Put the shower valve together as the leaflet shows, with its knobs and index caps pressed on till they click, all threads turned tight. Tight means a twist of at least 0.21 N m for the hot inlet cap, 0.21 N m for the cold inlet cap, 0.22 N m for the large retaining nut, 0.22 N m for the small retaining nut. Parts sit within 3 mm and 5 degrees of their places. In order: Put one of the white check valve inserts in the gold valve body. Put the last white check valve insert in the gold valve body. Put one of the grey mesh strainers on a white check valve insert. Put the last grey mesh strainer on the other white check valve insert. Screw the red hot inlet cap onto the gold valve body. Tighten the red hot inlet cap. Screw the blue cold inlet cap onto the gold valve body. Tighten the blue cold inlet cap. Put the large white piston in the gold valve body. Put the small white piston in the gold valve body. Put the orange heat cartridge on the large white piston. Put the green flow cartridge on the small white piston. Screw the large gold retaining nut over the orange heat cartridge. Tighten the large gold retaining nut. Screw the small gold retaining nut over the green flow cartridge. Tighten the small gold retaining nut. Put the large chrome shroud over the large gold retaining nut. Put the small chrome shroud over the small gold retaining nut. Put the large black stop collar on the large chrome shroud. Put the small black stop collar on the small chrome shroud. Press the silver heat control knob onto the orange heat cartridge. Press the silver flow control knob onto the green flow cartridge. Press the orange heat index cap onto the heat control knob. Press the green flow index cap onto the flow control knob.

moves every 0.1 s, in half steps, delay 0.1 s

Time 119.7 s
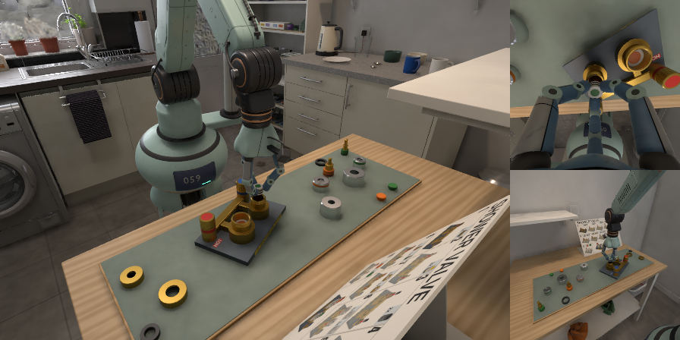C531 R503591388500600500400500495018t500483646i514509646m484509646e464474445

R500508500
R501516498
R501518498
R499514497
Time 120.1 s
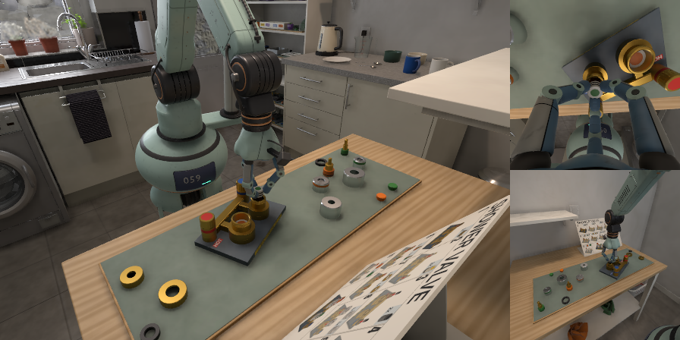C531 R503593388500600500400500495018t500483646i514509646m484509646e465474444

R498510499
R500508500t500508496i491494495m510494495
Rt500503499i497498499m503498499
Rt500499500i501501500m499501500
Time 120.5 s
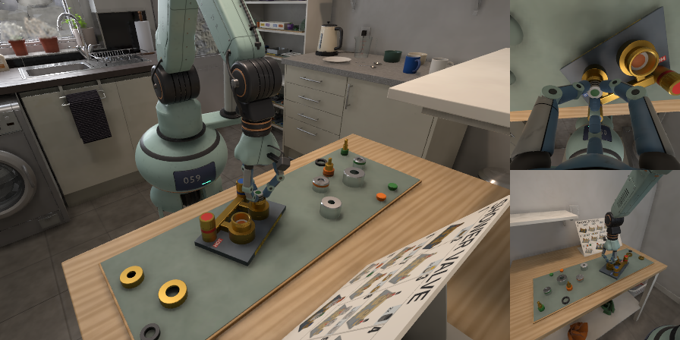C531 R503595388500600500400500495018t500483646i515508646m484509646e466475442

Rt500497500i503502500m497502500
Rt500495500i504502500m496502500
hold
Rt500497500i503502500m498501500
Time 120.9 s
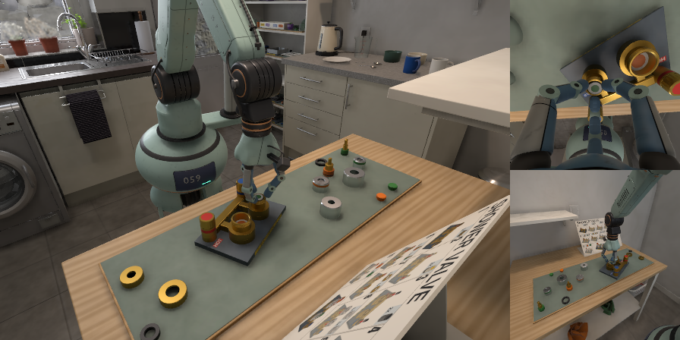C531 R503595388500600500400500495026t500479646i518510646m481511646e466475442

Rt500498500
hold
Ri501500500m499501500
Rt500499500
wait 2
R503488504t500498500i502501500m499501500
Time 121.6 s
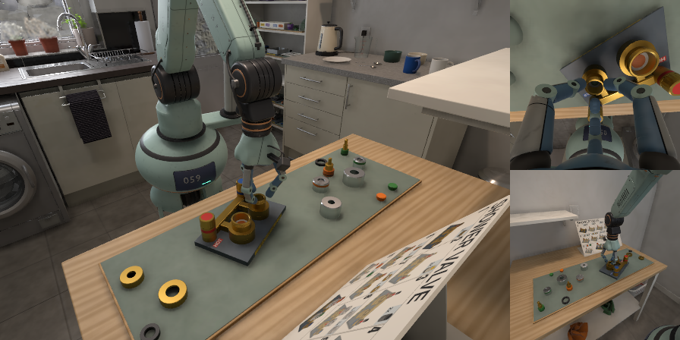C531 R503595388500600500400500495031t500476646i520512646m479512646e466475442

R511476510
R538478536t500499500
R567488562
R577494572
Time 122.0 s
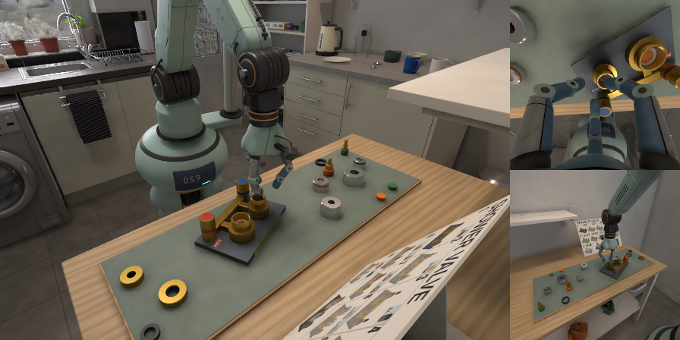C531 R509591393500600499400500495034t500475646i522513646m478513646e466474445

R575494568
R571494567
R569494563
R572498565503500499500
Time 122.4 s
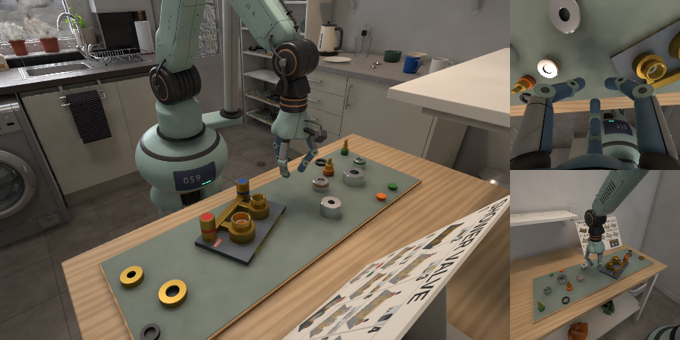C531 R525590408500600499400500495035t500475646i522513646m478513646e470473450

R572502565
R570506566
R570508566
R569514563
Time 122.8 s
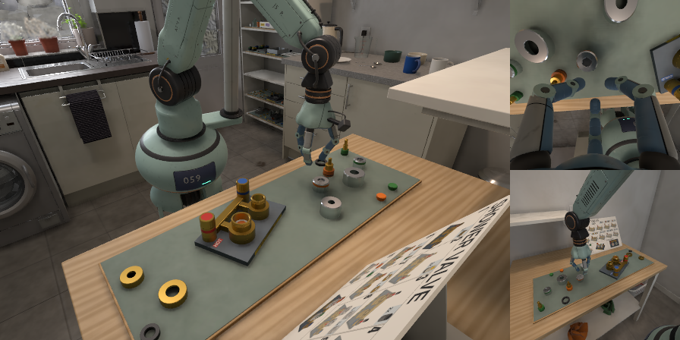C531 R541590423500600500400500495035t500475646i522513646m478513646e477475453

R566516559
R555516551
R536512535
R517506515
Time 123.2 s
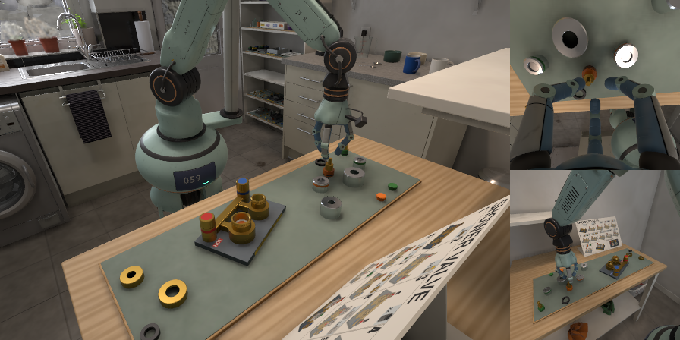C531 R554594435500600500400500495035t500475646i522513646m478513646e487479456

R504502505
hold
hold
R500512500
R500526500
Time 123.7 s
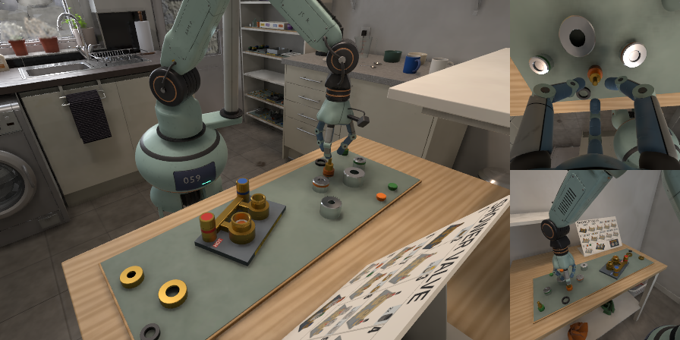C531 R555594436500600500400500495035t500475646i522513646m478513646e488480456

R501532498
R501530498
R498530499499500502500
R500528500
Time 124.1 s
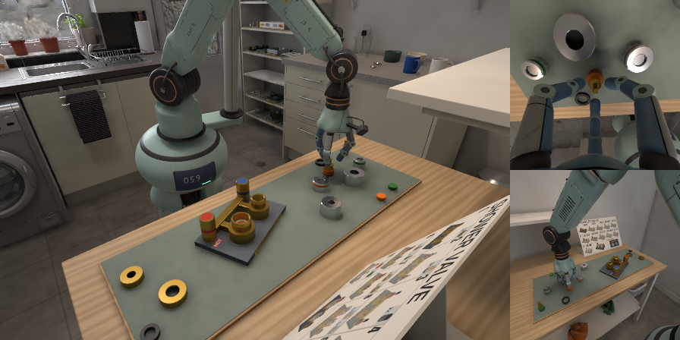C531 R555600436500600500400500495035t500475646i522513646m478513646e491482455

R500522500
R500512500
R500504500
hold
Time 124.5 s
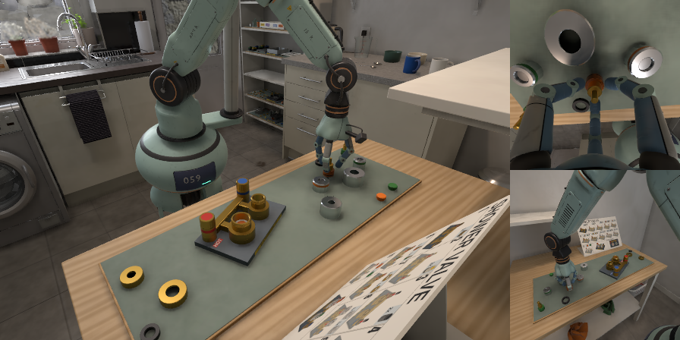C531 R555605436499600500400499495035t500475646i522513646m478513646e494484454

Rt500505500i496498500m504498500
hold
Rm504498500
Rt500505500i496498500m504497500
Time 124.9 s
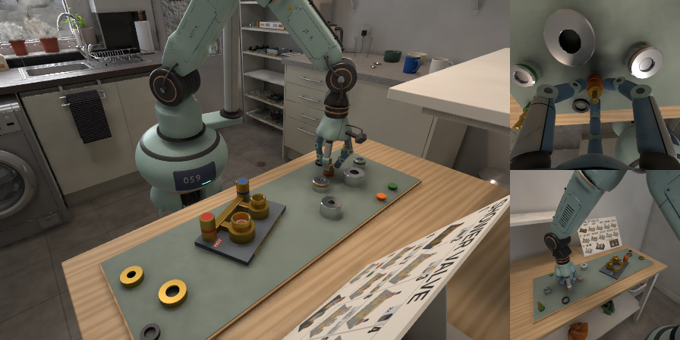C531 R555605436500600500400500495028t500479646i519511646m481511646e494484454

Ri496498500m504497500
Rt500505500i496498500
Rt500505500i496498500m504497500
Rt500502499i498499499m503498499
Rt500505497i493495496m508495496
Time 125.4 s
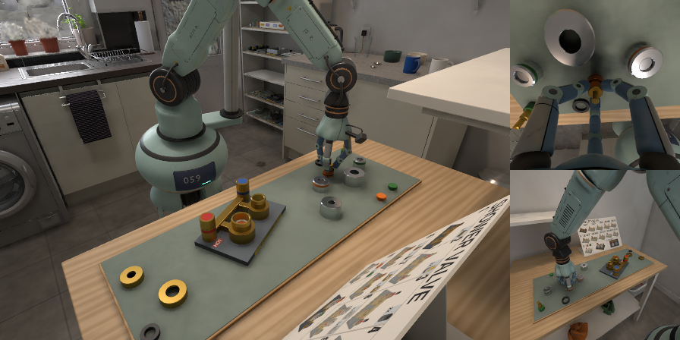C531 R555605436500600500400500495020t500483647i516510647m484509647e494484454

Rt500509495i488492493m513492493
Rt500511495i487492493m514492492
Ri487493493
Rt500509496i489495495m511494494
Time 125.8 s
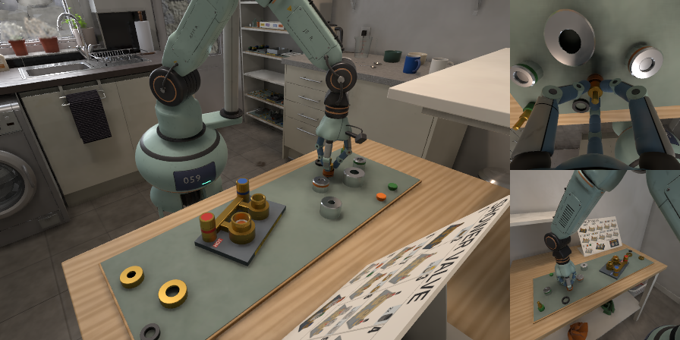C531 R555605436500600500400500495018t500483646i515508646m485508646e494484454

Rt500507497i492496496m508495496
hold
R498496499
R496478495m509494495
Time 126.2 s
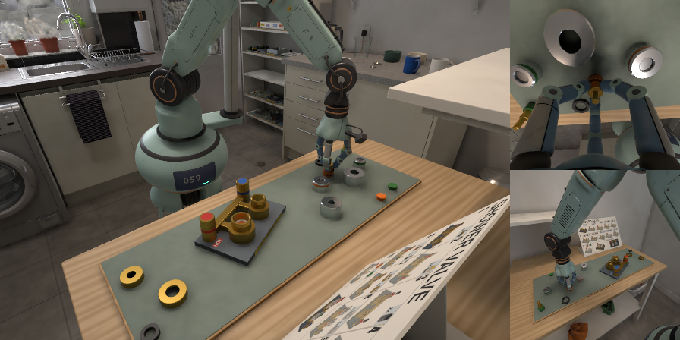C531 R555605436500600500400500495018t500483646i515509646m485509646e494484454

R489458490
R467446467
R445446442
R432460426t500508496i490494495m510494494
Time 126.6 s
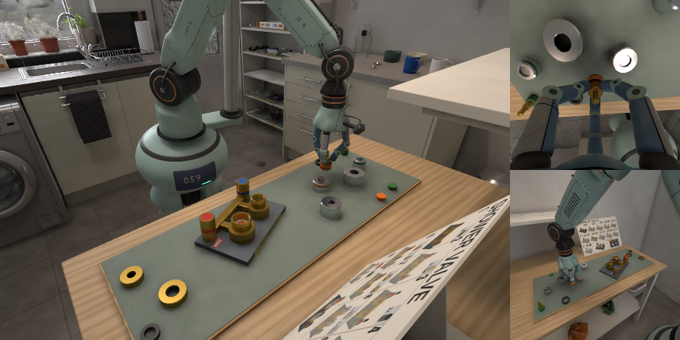C531 R550596431500600500400500495018t500483646i515509646m485509646e488480455

R428474422t500509496i489494494m511493494
R428482422t500510495i487493493m513492493
R425484423
R424482420
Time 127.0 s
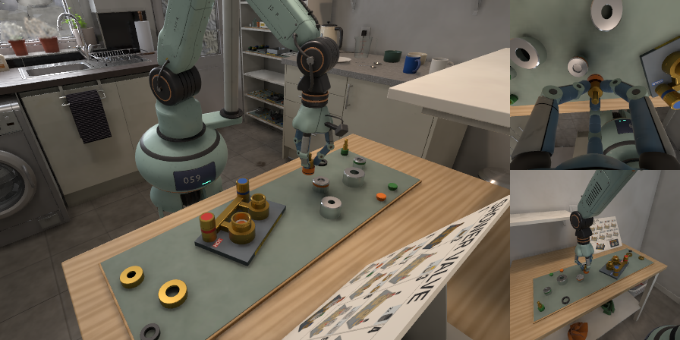C531 R534590414500600500400500495018t500484646i515509646m485509646e477475451

R424482420i488493494
R425482418
R426484421
R424488420
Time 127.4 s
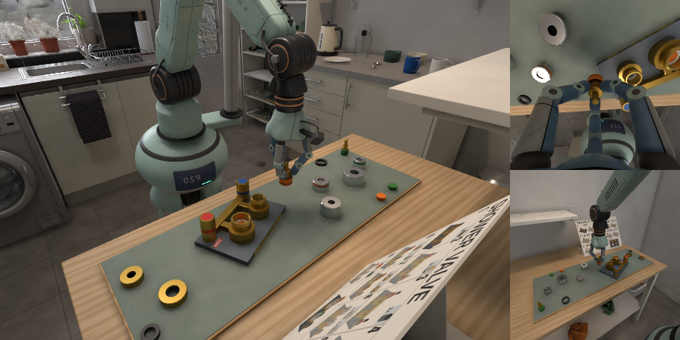C531 R517586396500600500400500495017t500484646i515509646m485509646e469474448

R424494417
R425502418
R427506424
R444508439
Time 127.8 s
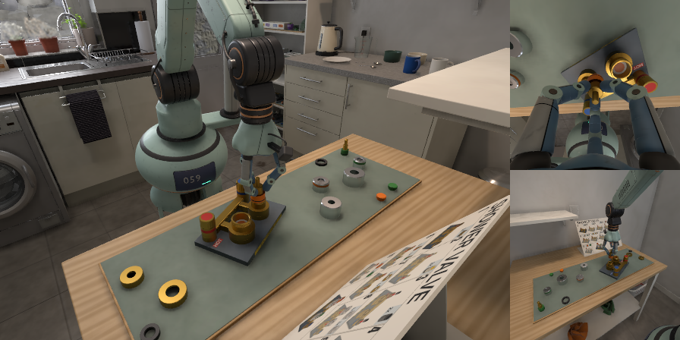C531 R500585378500600501400500495017t500484646i515509646m485509646e464475442

R462508460
R482506479
hold
R500500500
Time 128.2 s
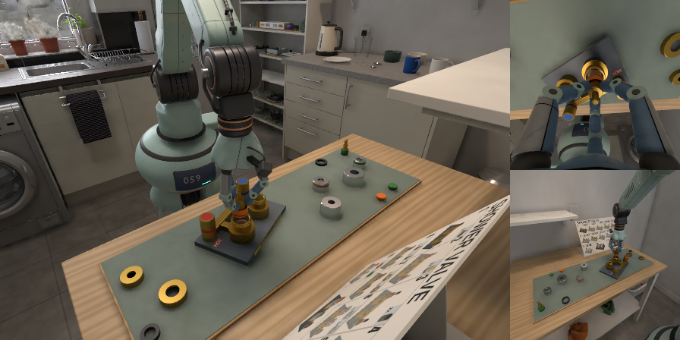C531 R493587370500600500400500495017t500484646i515509646m485509646e463477437

hold
hold
R502508501
R504514502
R502516501
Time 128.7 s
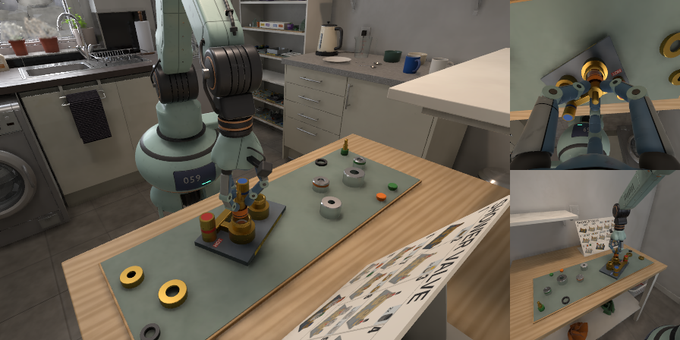C531 R493587370499600500400499495017t500484646i515509646m485509646e463478437

R502516501
R500516500
R500516500
R500516500
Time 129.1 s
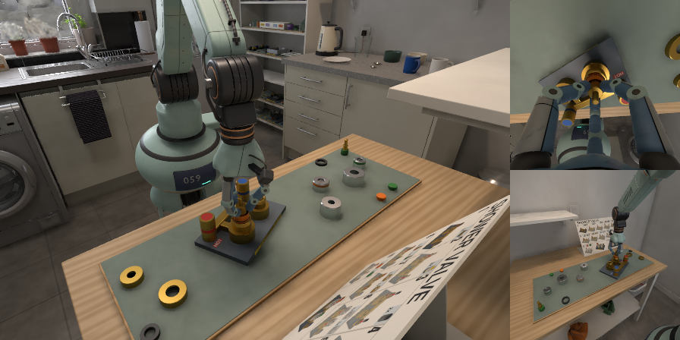C531 R494591371499600500400499495017t500484646i515509646m485509646e464479435

R500514500
R500510500
R500506500t500507497i491494496m510494495
Rt500502499i497498499m503498499
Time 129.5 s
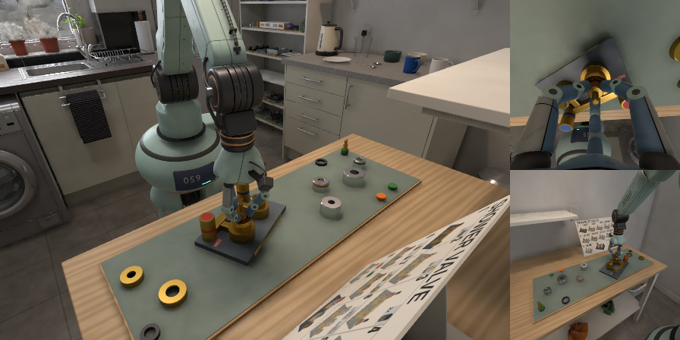C531 R494594370499600500400499495017t500484646i515509646m485509646e464480434

Rt500499500i501501500m499501500
R500502500t500497500i503502500m497502500
Rt500496500i504502500m496502500
Rt500496500
Rt500497500i502501500
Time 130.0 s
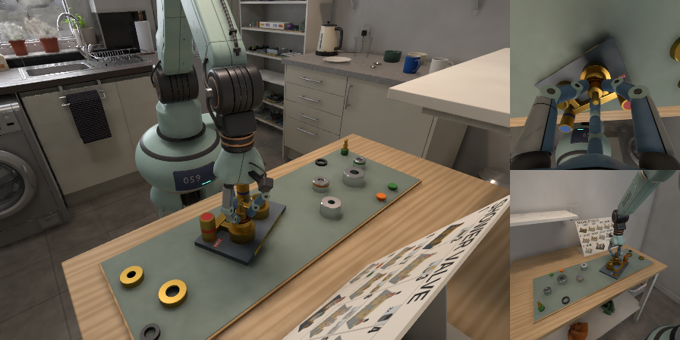C531 R494594371499600500400499495024t500481646i517510646m483510646e464480434

Rt500498500m498501500
Rt500498500i501501500
hold
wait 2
R500476500
